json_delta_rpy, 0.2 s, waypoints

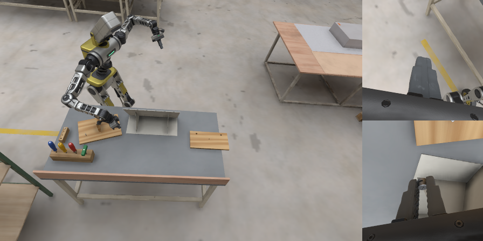R 432 -443 135, 21 32 -92, -79 62 4, 12. L 367 397 310, 54 -20 -82, -34 -94 0, 0. Base. Camera 1105 -1133 1437, -17 58 -79, 91 39 10

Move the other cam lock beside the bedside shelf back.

{"right": {"position": {"x": -38.2, "y": 43.0, "z": -20.0}, "rotation": {"roll": 0.4, "pitch": -0.6, "yaw": 10.0}, "grip": 0.00}, "left": {"position": {"x": -0.1, "y": 0.0, "z": -0.1}}}
